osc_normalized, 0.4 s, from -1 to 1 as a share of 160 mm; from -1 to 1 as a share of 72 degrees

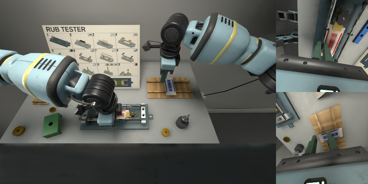R 521 -111 123, 0 0 -100, 99 -11 0, 33. L 343 102 53, 0 0 -100, 100 0 0, 7. Base. Head 0 56. Camera 169 0 514, 56 0 -83, 0 -100 0

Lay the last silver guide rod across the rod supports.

[0.000, 0.000, 0.000, 0.000, 0.000, 0.000, 0.41, 0.000, 0.001, -0.006, 0.000, 0.000, 0.000, 0.60, 0.000, 0.000, 0.000, 0.000, 0.000]
